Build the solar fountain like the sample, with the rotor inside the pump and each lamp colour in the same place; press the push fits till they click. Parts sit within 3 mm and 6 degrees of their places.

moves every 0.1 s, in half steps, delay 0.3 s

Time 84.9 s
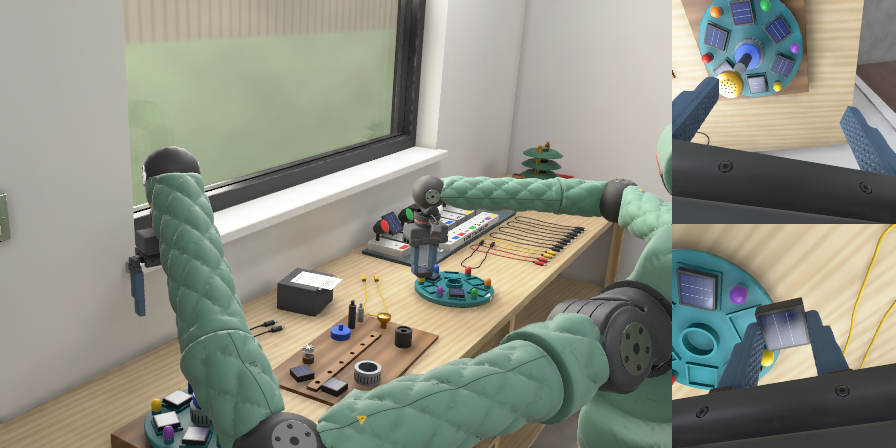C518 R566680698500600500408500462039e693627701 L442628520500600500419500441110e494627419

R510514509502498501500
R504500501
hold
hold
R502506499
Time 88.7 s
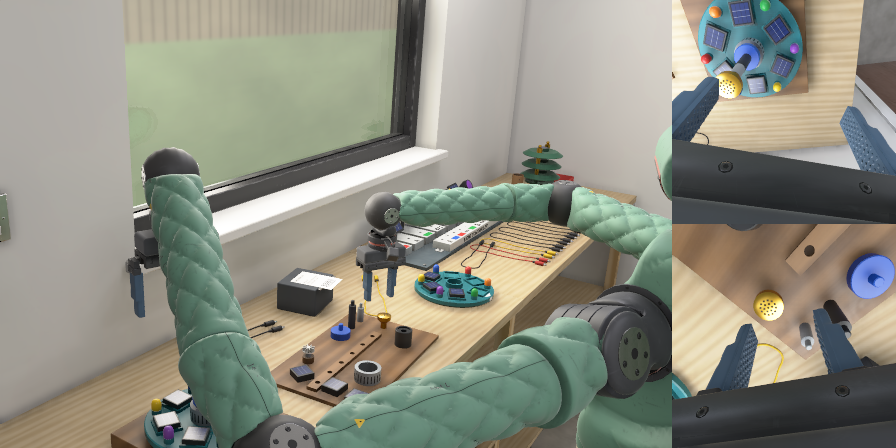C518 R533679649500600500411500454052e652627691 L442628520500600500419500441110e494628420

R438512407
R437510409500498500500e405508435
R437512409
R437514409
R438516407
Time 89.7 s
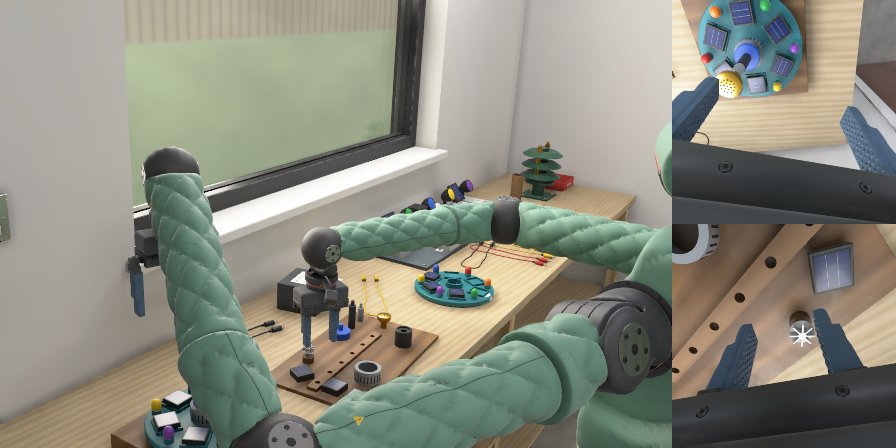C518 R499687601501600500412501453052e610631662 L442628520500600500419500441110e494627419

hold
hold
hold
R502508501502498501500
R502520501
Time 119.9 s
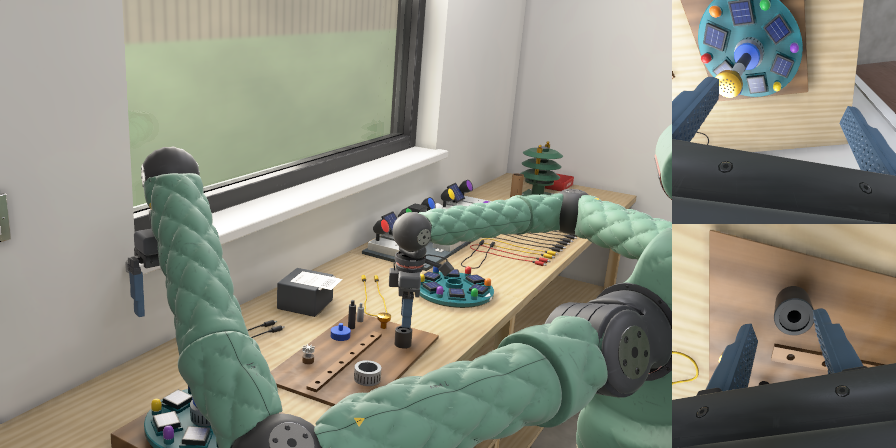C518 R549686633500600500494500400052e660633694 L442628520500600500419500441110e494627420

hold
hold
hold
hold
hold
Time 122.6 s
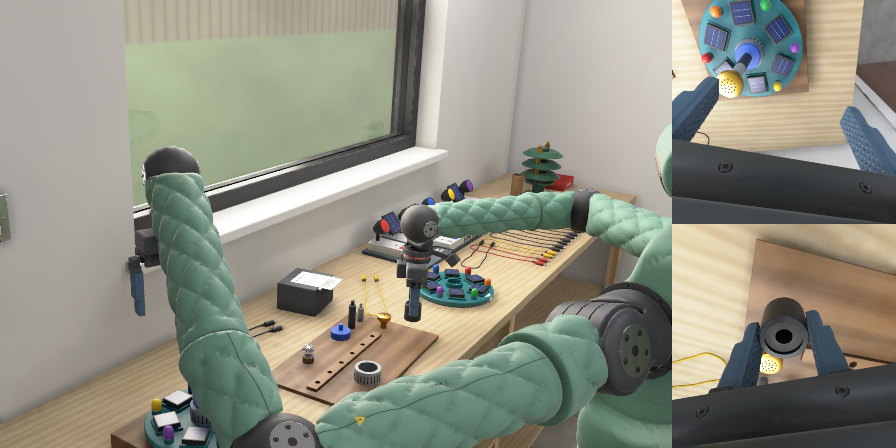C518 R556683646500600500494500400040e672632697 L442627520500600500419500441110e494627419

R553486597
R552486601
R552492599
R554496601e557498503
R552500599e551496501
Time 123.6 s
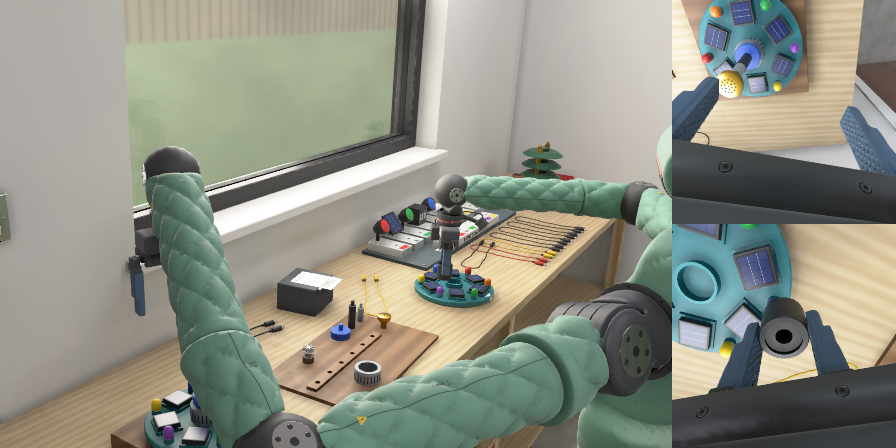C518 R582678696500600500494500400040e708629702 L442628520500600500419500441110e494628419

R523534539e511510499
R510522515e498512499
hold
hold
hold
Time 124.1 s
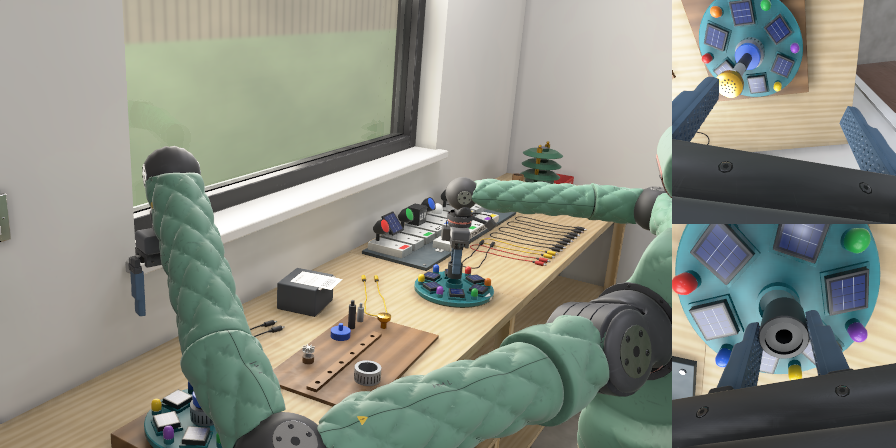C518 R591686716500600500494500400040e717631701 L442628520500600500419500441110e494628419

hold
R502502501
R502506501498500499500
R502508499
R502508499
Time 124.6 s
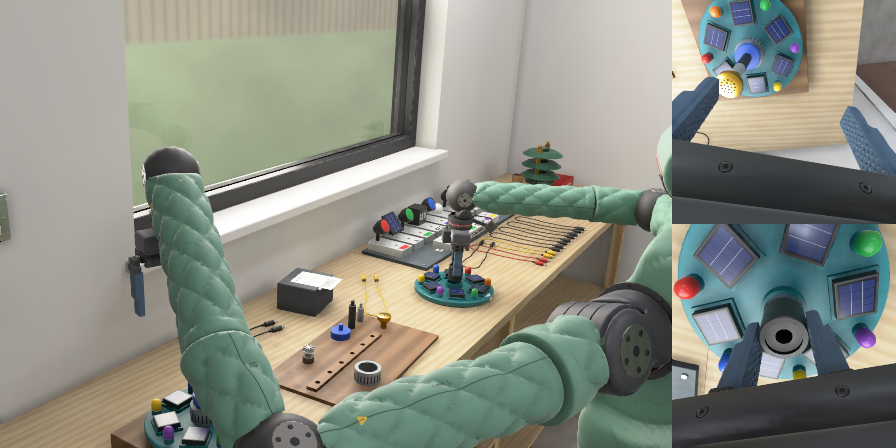C518 R592687716500600500494500400040e718632701 L442628520500600500419500441110e494628419

R502508499
R502508499
R502508499
R502510501
R502510501
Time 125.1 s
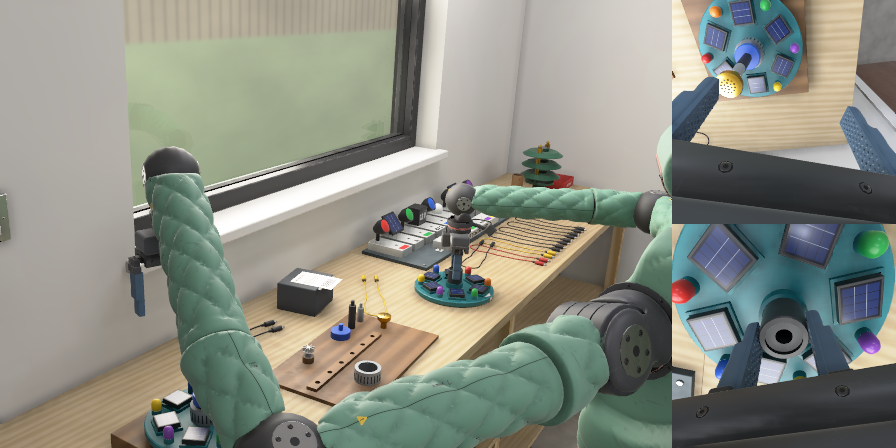C518 R592690716500600499494499400040e718634701 L442628520500600500419500441110e494628419

R502508499
hold
hold
hold
R502498499500500500510
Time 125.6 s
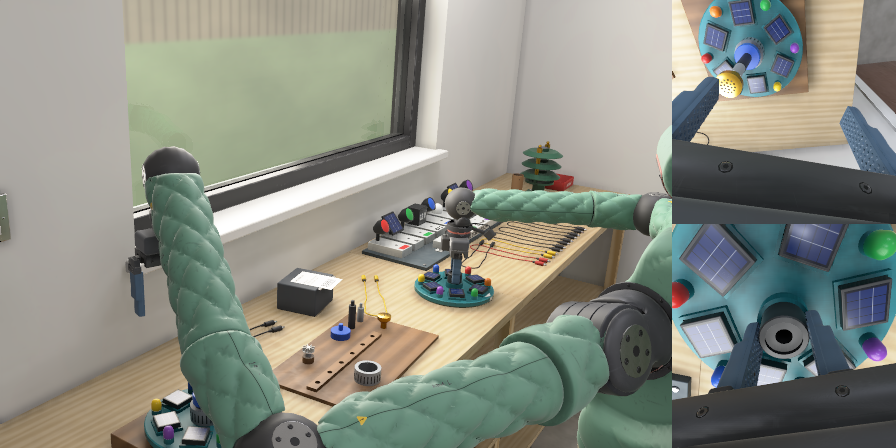C518 R592693716500600500494500400040e717635701 L442628520500600500419500441110e494628419

hold
hold
hold
R504486501
R504460501
R497434489e485476502
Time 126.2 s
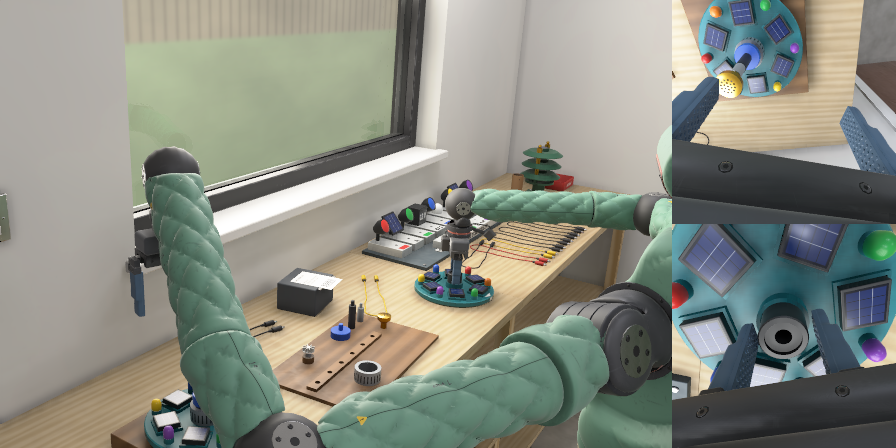C518 R592693716500600500494500400050e718635701 L442628520500600500419500441110e494628419

R483422462e474468503
R468426435500500500520e460474504
R457448412e443486503
R452466402e441488503
R451484398e435494501
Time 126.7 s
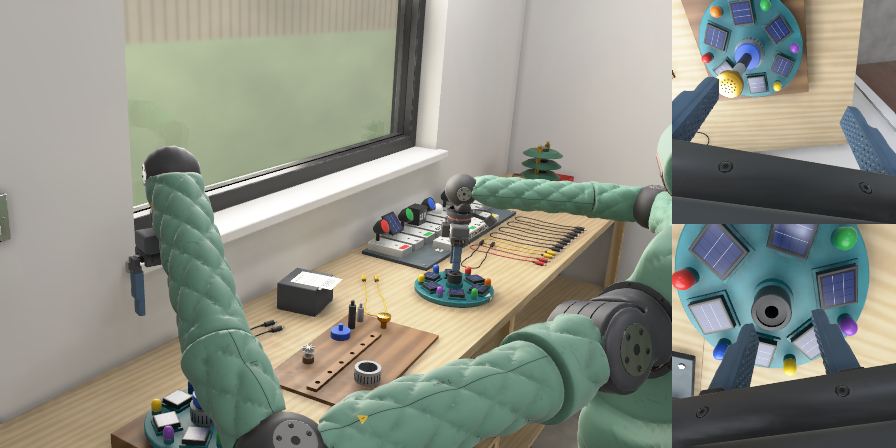C518 R589680712500600500494500400050e716630701 L442628520500600500419500441110e494628419

R449488397
R449488397
R451494396
R449496395e419500495
R449498397
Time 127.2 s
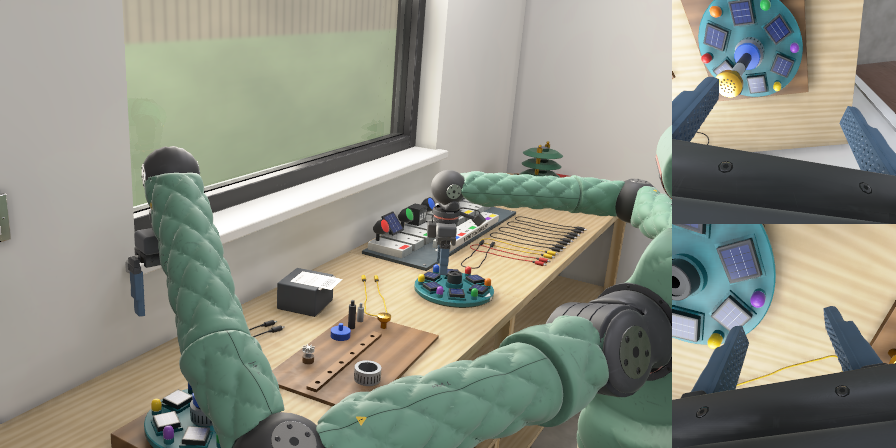C518 R576674687500600500494500400070e703627702 L442628520500600500419500441110e494628420

R451500398
R451502396499500502500
R449504395
R449504395e404502479
R449506395
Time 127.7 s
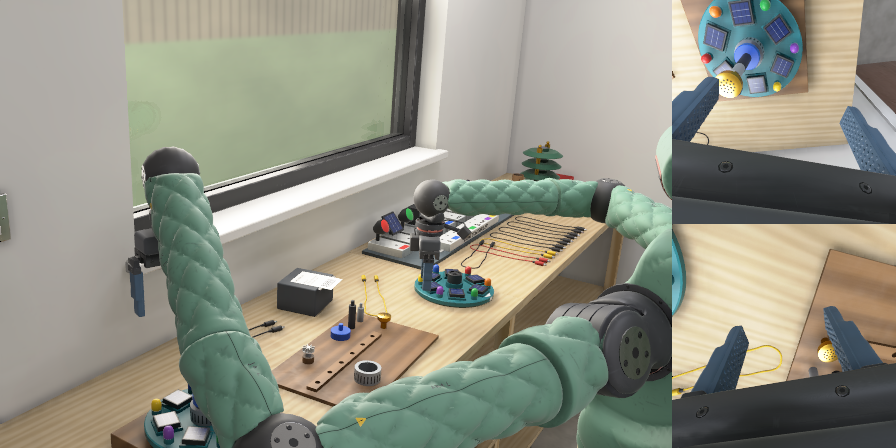C518 R562674660501600500494500400070e684627700 L442628520500600500419500441110e494628420

R449506397
R451510398
R450512400
R450514400e404512458
R450516400e405508454
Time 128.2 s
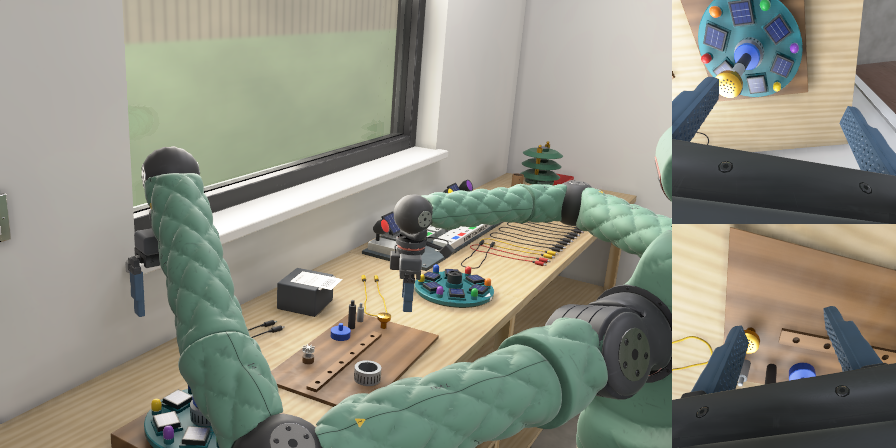C518 R548676634500600500494500400070e662627695 L442628520500600500419500441110e494628420

R453518398
R451524396
R452526402
R459530414
R471532438
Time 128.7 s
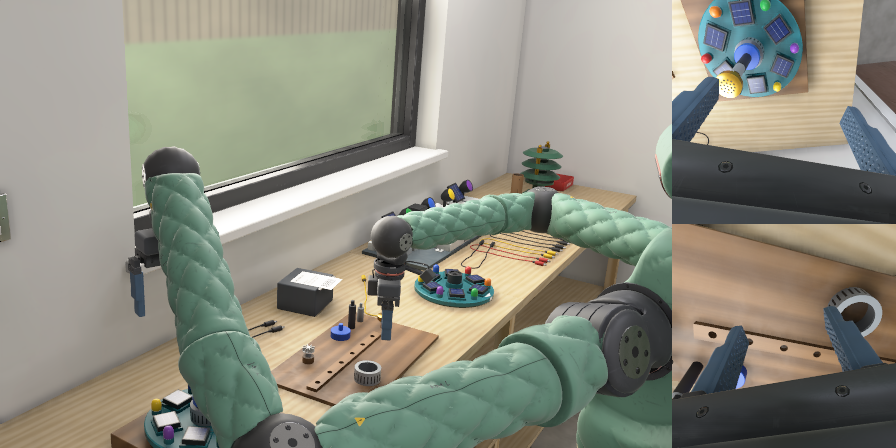C518 R535681607500600500494500400070e639629684 L442628520500600500419500441110e494627419

R485526465
R496514484
hold
hold
hold
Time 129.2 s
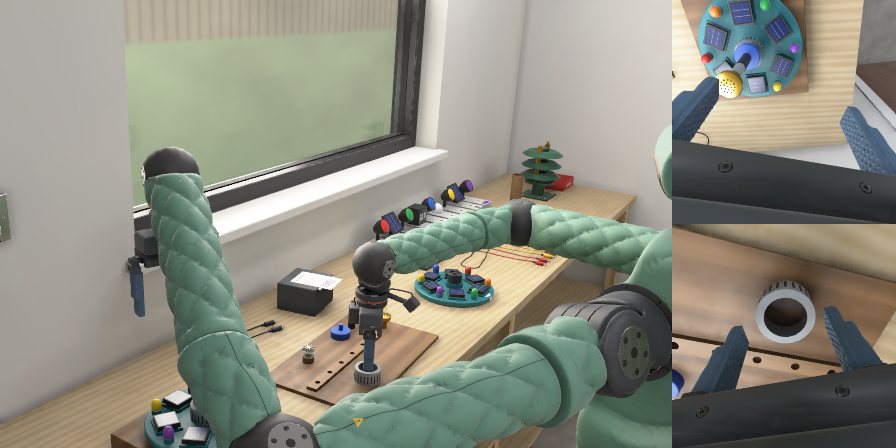C518 R526689591500600500494500400070e623635673 L442628520500600500419500441110e494627420

R502516499
R502534501502498501500e492520492
R502538501e492520492
R502526501e495516495
R504512499e495514495
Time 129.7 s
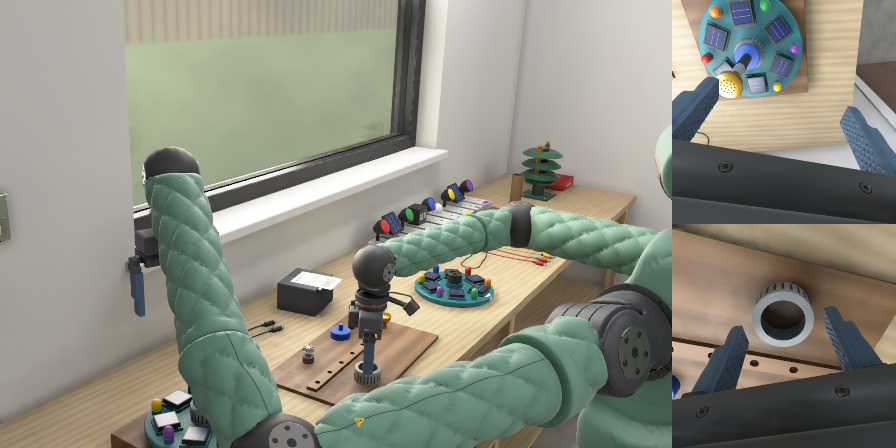C518 R526690591500600500494500400070e623636673 L442628520500600500419500441110e494627420

Re493506494
hold
hold
R502498501500500500483
hold
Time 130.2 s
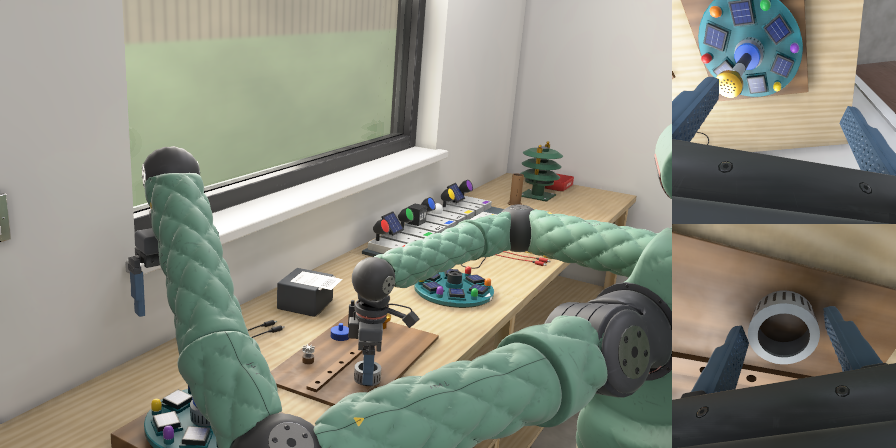C518 R526697591500600500494500400070e623638673 L442628520500600500419500441110e494627420

hold
R502496499
R504492501
R508470510500500500494
R516448525
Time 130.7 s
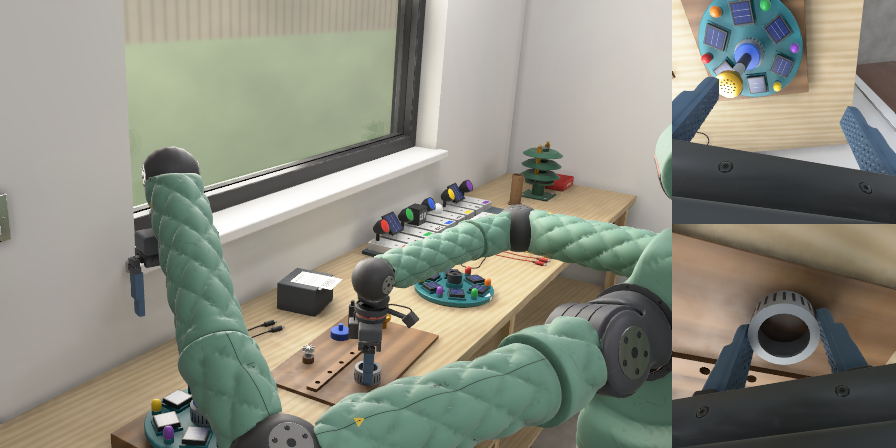C518 R526697591500600500494500400057e623638673 L442628520500600500419500441110e494627420

R529438553
R545440578
R553450595e572476548
R554462599e578482548
R553468603e579486544
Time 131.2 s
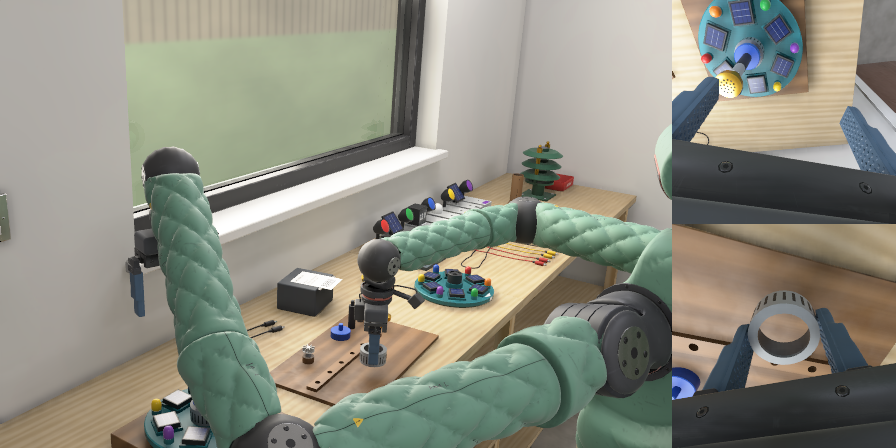C518 R530687599500600501494501400056e627634677 L442628520500600500419500441110e494627420

R557474604e582494541
R557478604e587492540
R557484604e586492535
R557488606500502500500
R556484608
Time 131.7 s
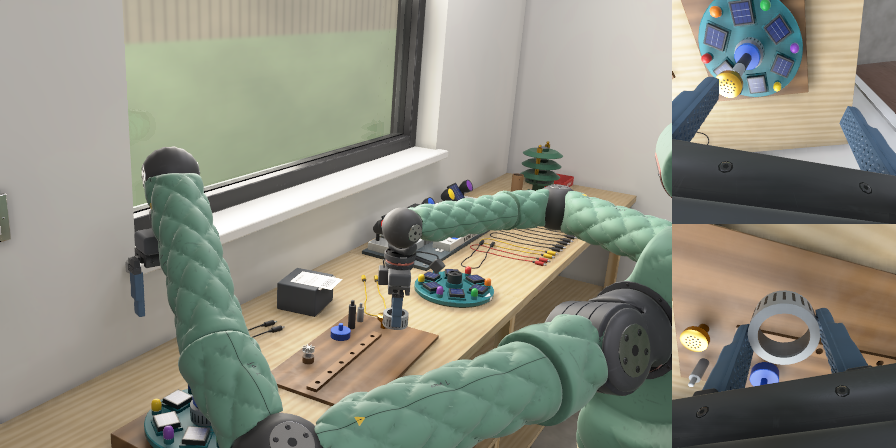C518 R542679622500600500495500400056e650629690 L442628520500600500419500441110e494627419

R558490607
R559492605
R557494604e574496516
R558494609
R558496607
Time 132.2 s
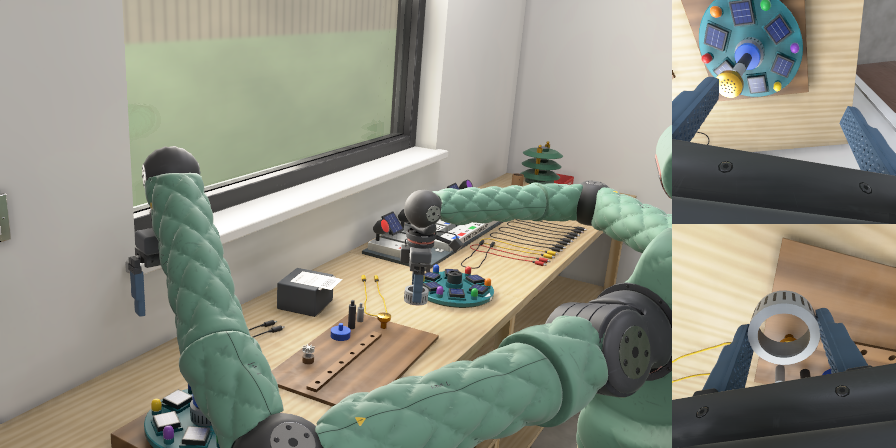C518 R558677652499600500494500400056e674628698 L442628520500600500419500441110e494628419

R557498604
R557502606
R557502606e557500503
R557504606
R557506606
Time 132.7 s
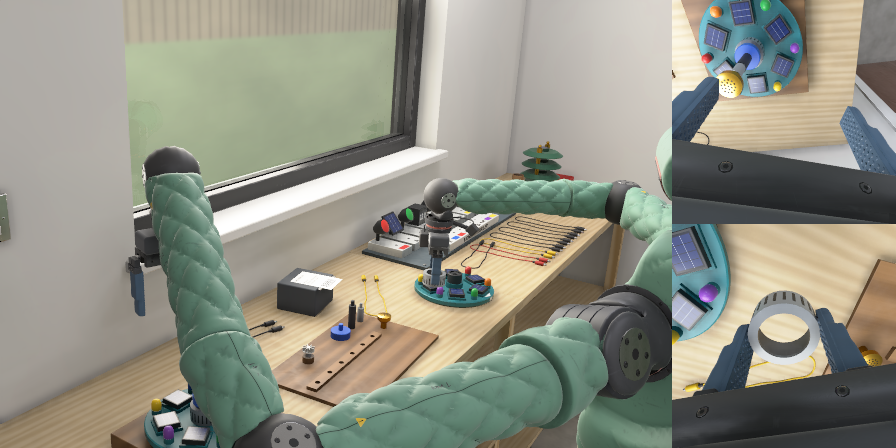C518 R572676679500600500494500400056e695628701 L442628520500600500419500441110e494628420

R557514604
R554518599e540506498
R543522578
R533522556
R516516525
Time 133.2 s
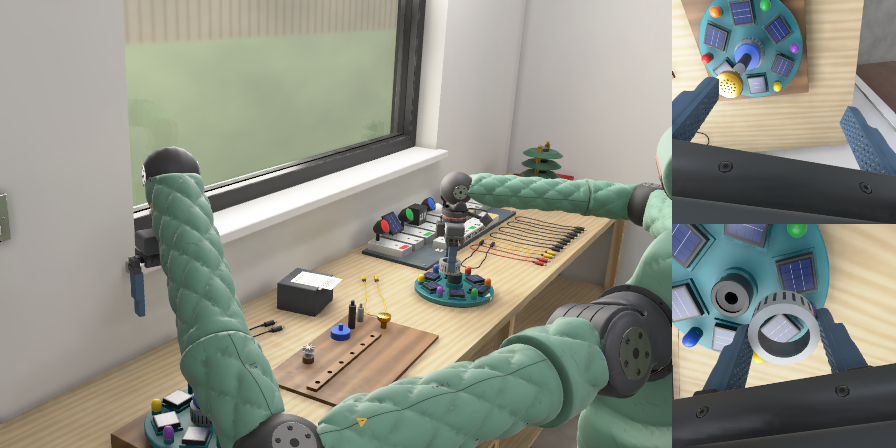C518 R586679706500600500494500400056e712629701 L442628520500600500419500441110e494628420

hold
R502498501
hold
hold
hold
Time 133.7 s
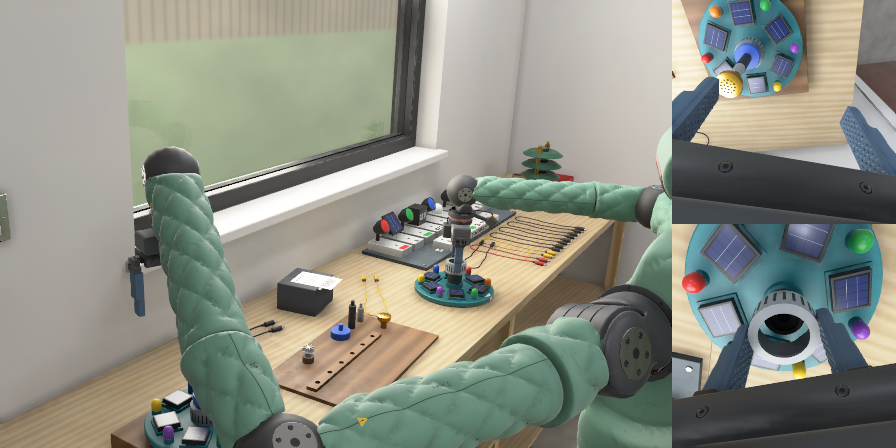C518 R592683716500600500494500400056e718630701 L442628520500600500419500441110e494628419

R502500499
R502502499
R502504499
R502506499
R502510499
R502510499
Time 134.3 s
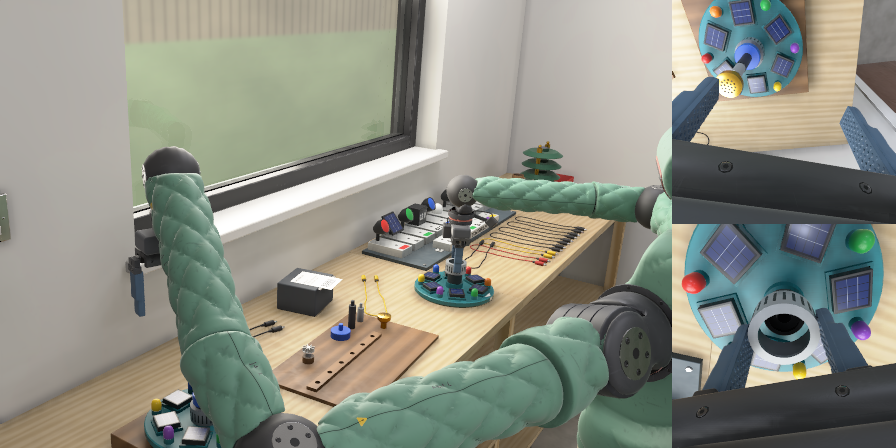C518 R592684716500600500494500400056e718630701 L442628520500600500419500441110e494628420

R502510499
R502508499
R502508501
R502508501
R502510501
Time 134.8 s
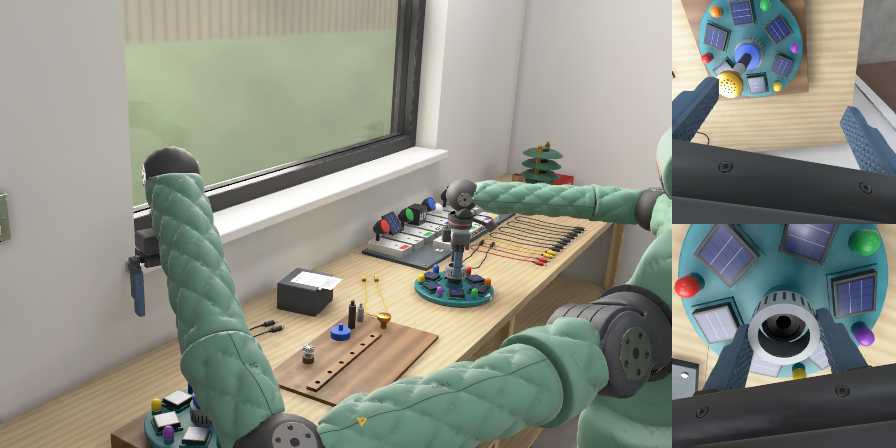C518 R592687716500600500494500400056e718632701 L442628520500600500419500441110e494628420

R502510499
R504510499
R504510499
R502510501
R502510501
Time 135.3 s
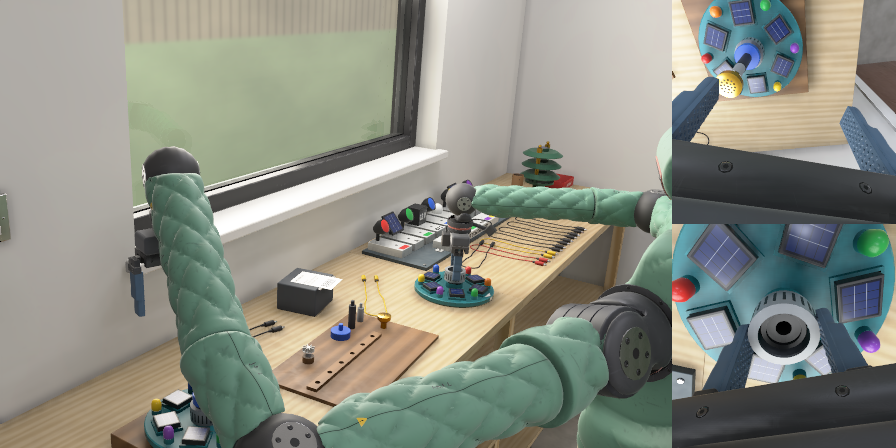C518 R592690716500600500494500400056e718633701 L442628520500600500419500441110e494628420

R502508499
R502508499
R502510499
R502510501
hold
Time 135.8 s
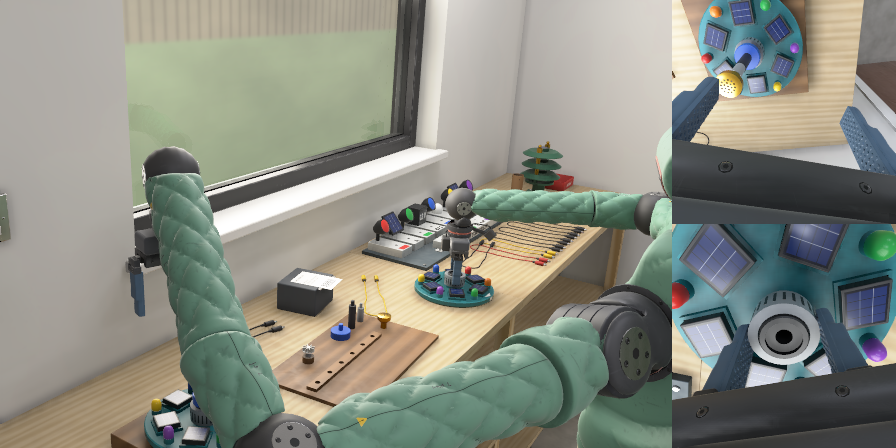C518 R592693716500600500494500400056e718635701 L442628520500600500419500441110e494628420

hold
hold
hold
R502500499500500500510
hold
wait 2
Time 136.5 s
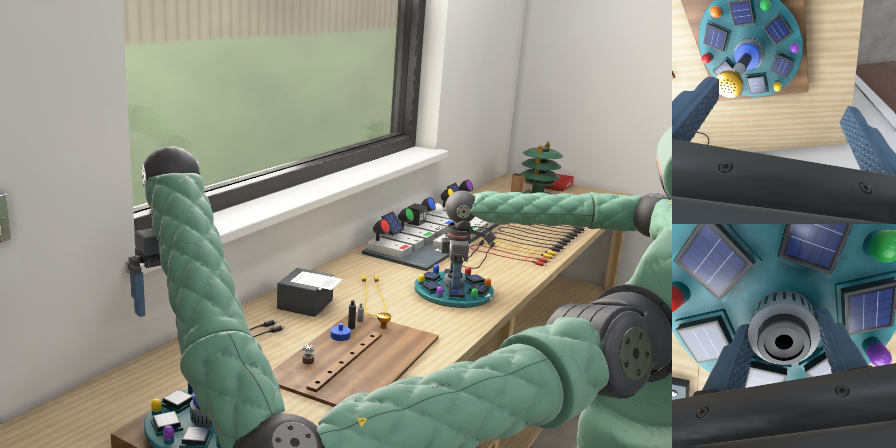C518 R592695716500600500494500400056e718636701 L442628520500600500419500441110e494628420

R502494499
R502470499
R501442498500500500473e485476502
R483422479e474464503
R461422452
R442438431500500500500
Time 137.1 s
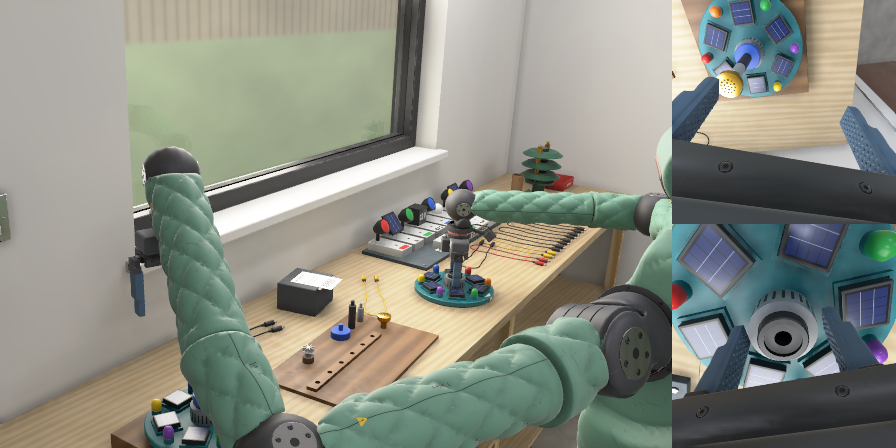C518 R592692716500600500494500400066e718635701 L442628520500600500419500441110e494628420

R430452419500502500500
R426470414e415492500
R426478412e409490499
R424482411e406492496
R425490410500502500500e403502493
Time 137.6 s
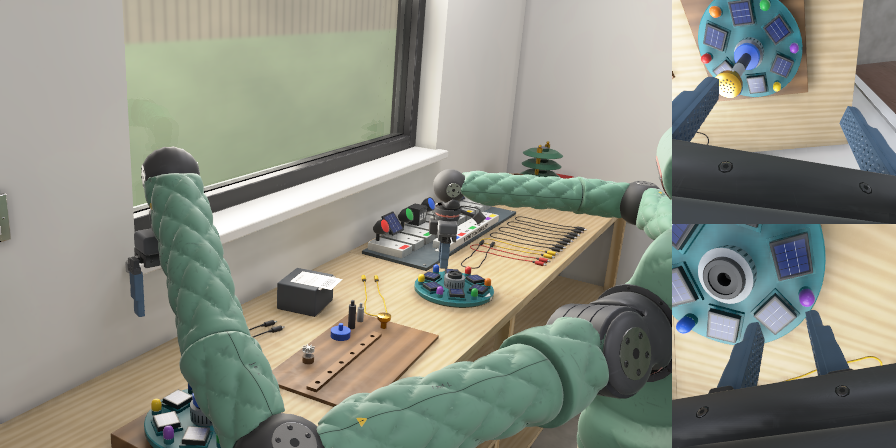C518 R578676702500600500493500400039e707628702 L442628520500600500419500441110e494628419

R424492411e402504488
R426496412499502502500e401504484
R424498411e400504480
R424498411e397506477
R425500410500502500500e394508472
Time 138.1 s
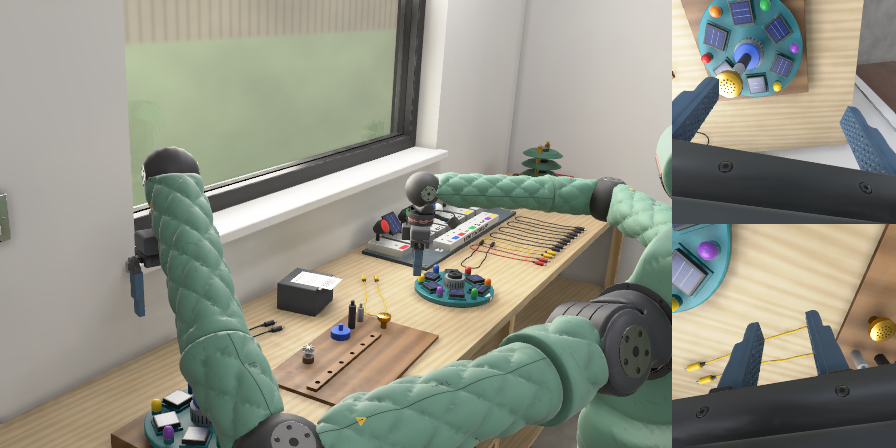C518 R558674679500600501492501400039e685626700 L442628520500600500419500441110e494628419

R424502411e395506468
R423506409e394508463
R424506411e395508458
R424506411499502502500e396508454
R426508414e401508451
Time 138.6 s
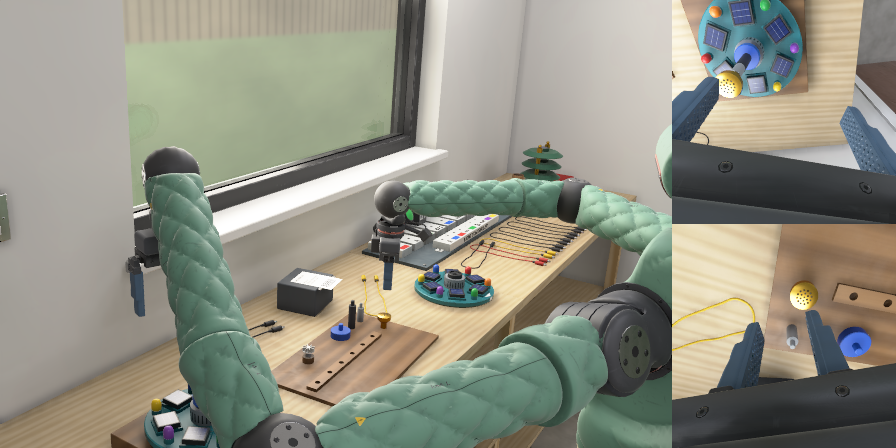C518 R538674656500600501490501400039e661626694 L442628520500600500419500441110e494628419

R426512412
R426512412500502500500
R426514412
R424518411e405512431
R428522414499502502500 Le499490504
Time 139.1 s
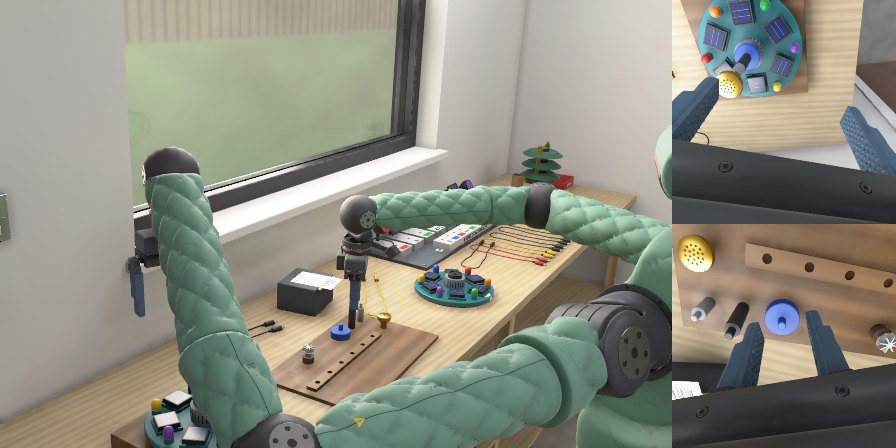C518 R518678634500600500489500401039e637627683 L442628520500600500419500441110e494628420

R427524416
R443526433
R465532453
R483520477
hold
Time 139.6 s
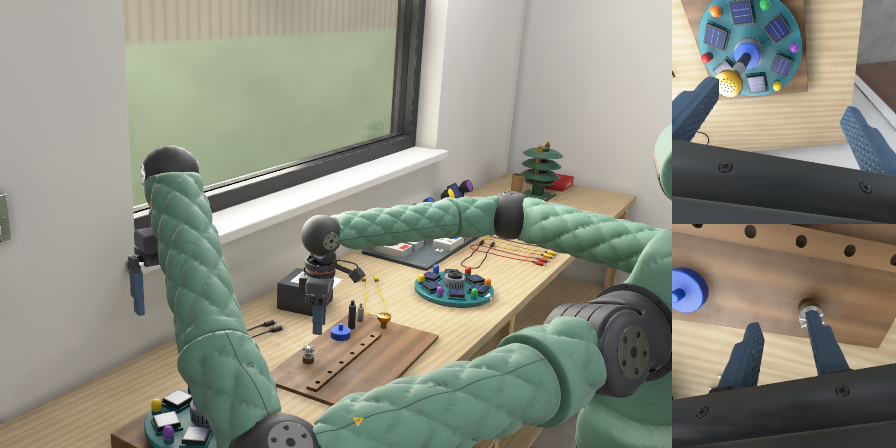C518 R498683612500600500488500401039e615628667 L442627520500600500419500441110e494627420

R502498501
hold
hold
R502506501
R502516501
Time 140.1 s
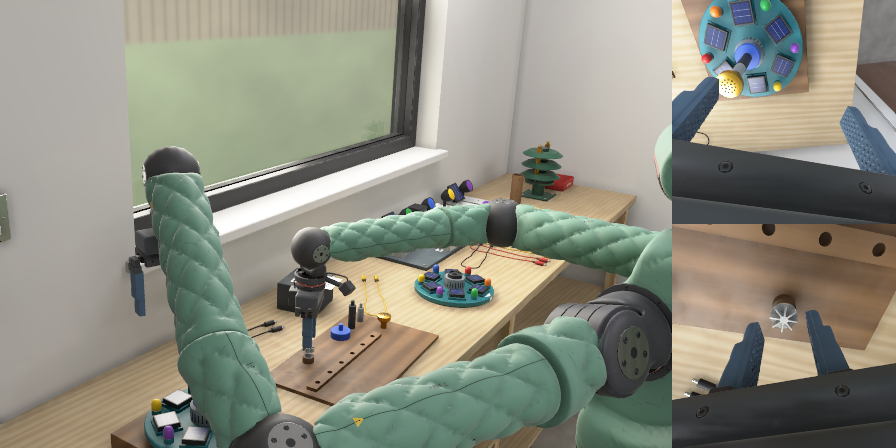C518 R494688608500600500488500401039e609631662 L442628520500600500419500441110e494627420

R502520501500502500500
R502514499
R504506499
hold
hold
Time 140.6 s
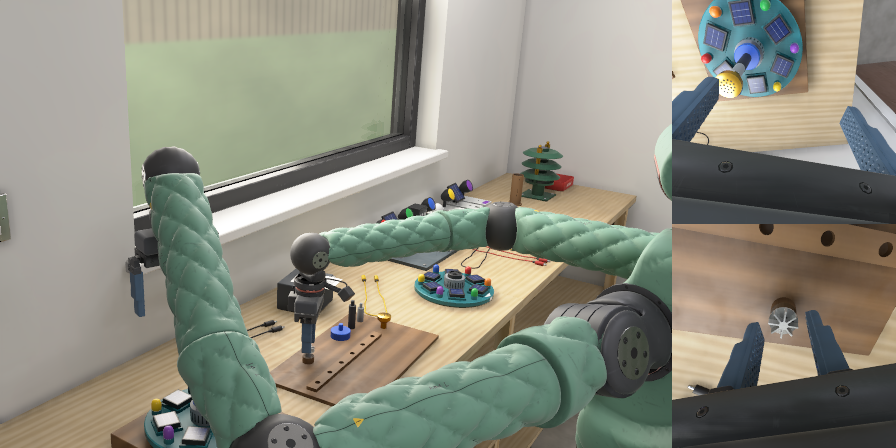C518 R494691608500600500487500401039e609633662 L442628520500600500419500441110e494627420

R502496499500500500482
hold
hold
hold
R504494501
R504472501
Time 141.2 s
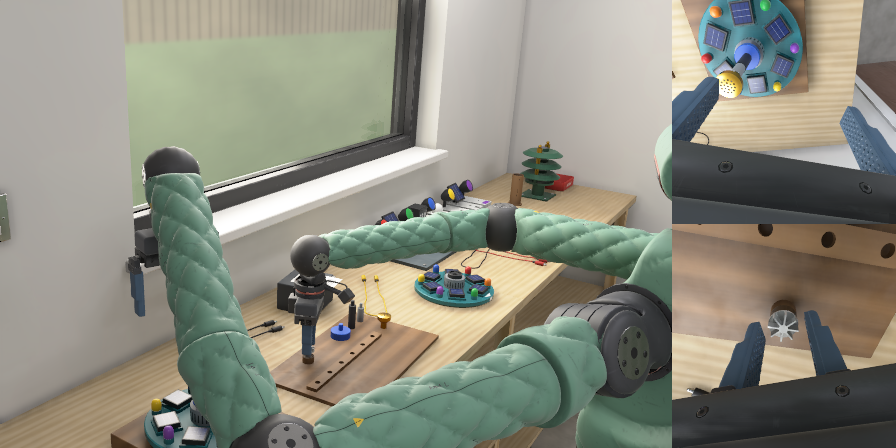C518 R494692607500600500487500401037e609634662 L442628520500600500419500441110e494627420

R505444503500500500494
R522422520
R544418545e531462531
R564432569e553472549
R572450579e566484555
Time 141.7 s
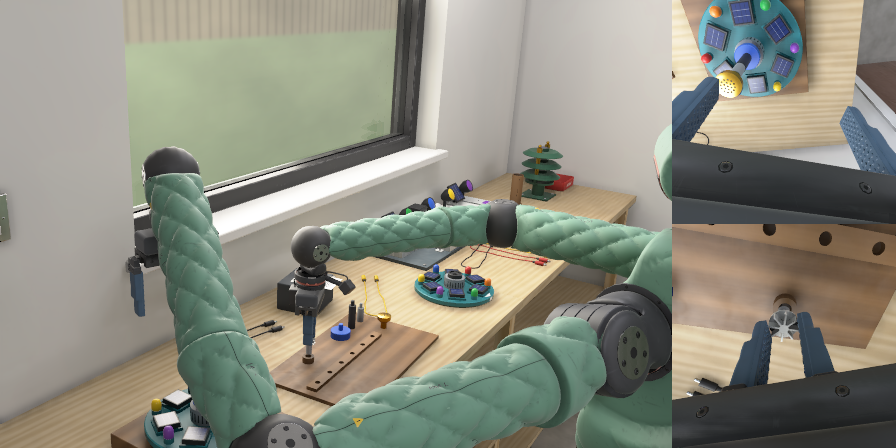C518 R495685608500600500487500401025e610632662 L442628520500600500419500441110e494627420

R577470585e569494553
R577476585e573498553
R581482586e576500549
R581482586e580496548
R584490589500500500500
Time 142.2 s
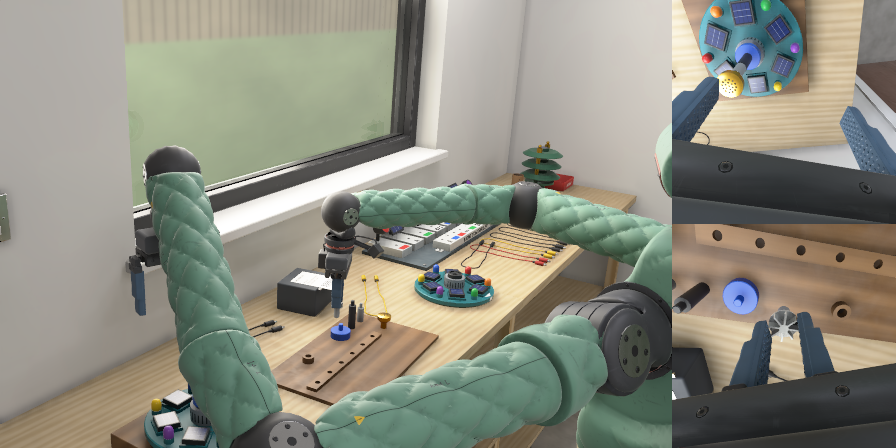C518 R511672627500600500487500401025e625624676 L442628520500600500419500441110e494627419

R580484588
R582494588
R580496588e578508533
R580498588e580502527
R579500585e582500526
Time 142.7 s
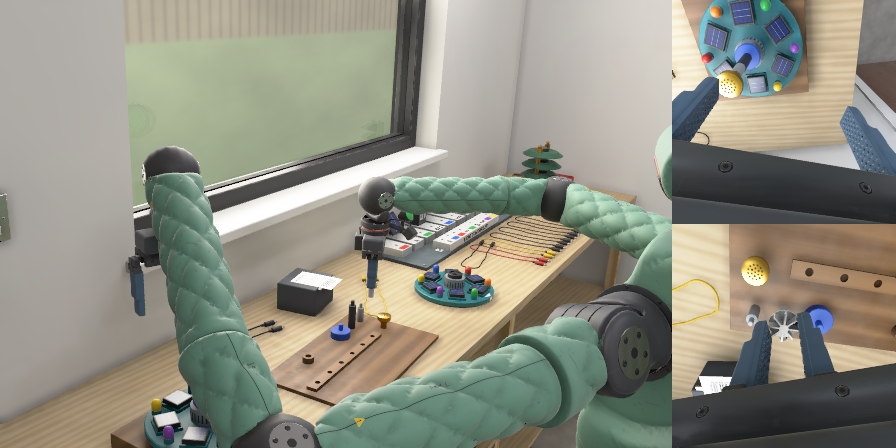C518 R532669649499600500487500401025e649624690 L442628520500600500419500441110e494627420

R582504588
R578496587
R581502586
R582506588e579512515
R580506588e575508512
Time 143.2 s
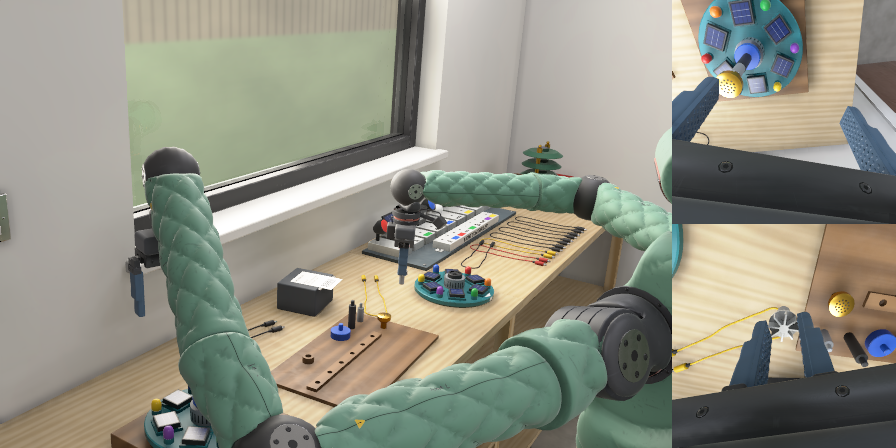C518 R551669672499600500487500401025e674624698 L442627520500600500419500441110e494628420

R580508588e572506509
R581514586e571510505
R578512587e567508503
R579516585e562510500
R577518583
